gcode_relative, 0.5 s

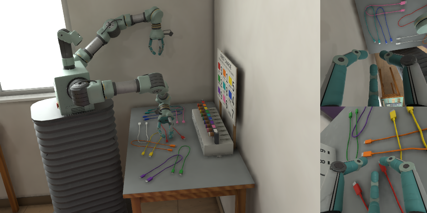R 468 -239 42, -23 -76 -61, -24 65 -72, 31, tips 0 -23 146, 20 11 147, -20 15 147. L 600 178 407, 0 0 -100, 0 -100 0, 30, tips 0 23 147, 20 -11 147, -20 -11 147. Camera -118 -1737 902, 32 86 -39, 93 -37 -7

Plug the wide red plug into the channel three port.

T1 G91 G1 X50.3 Y25.2 Z3.3 A-0.2 B-10.3 C-0.1 S30.1
T1 M100 (middle) -0.1 -0.9 -0.4
T2 G91 G1 X0.0 Y0.4 Z-0.1 A0.0 B0.0 C0.0 S30.5
